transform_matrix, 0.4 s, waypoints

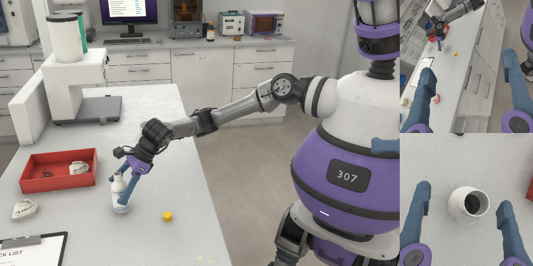R 566 -548 76, 55 -31 -77, -49 -87 0, 100. L 400 90 365, -18 -90 -40, -89 32 -32, 100. Camera 1070 109 687, -72 -51 -47, -58 81 0
right matrix: 0.676 -0.487 0.552 0.566 -0.377 -0.873 -0.309 -0.548 0.633 0.001 -0.774 0.076; gripper: 0.100
left matrix: -0.414 -0.893 -0.178 0.400 -0.301 0.319 -0.899 0.090 0.859 -0.318 -0.401 0.365; gripper: 0.100

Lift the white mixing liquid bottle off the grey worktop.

right matrix: 0.676 -0.488 0.553 0.566 -0.377 -0.873 -0.309 -0.548 0.633 0.000 -0.774 0.076; gripper: 0.052
